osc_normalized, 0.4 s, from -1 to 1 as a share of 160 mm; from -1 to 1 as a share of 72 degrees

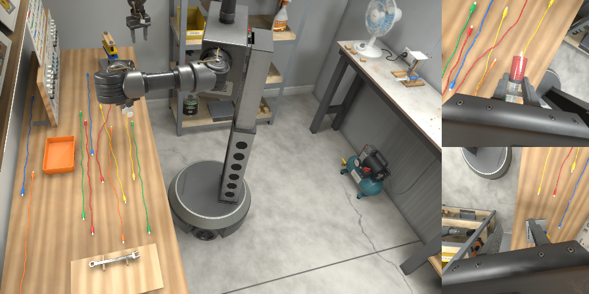R 480 -231 1133, 1 0 -100, 76 65 0, 54. L 464 145 992, 20 -28 -94, -81 -58 0, 27. Base. Camera 57 1317 2050, -4 -69 -73, -99 -7 12

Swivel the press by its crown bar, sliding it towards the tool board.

[0.001, -0.003, -0.001, 0.000, 0.000, 0.000, 0.02, 0.000, 0.000, 0.000, 0.000, 0.000, 0.000, 0.67, 0.438, -0.031, -0.117]
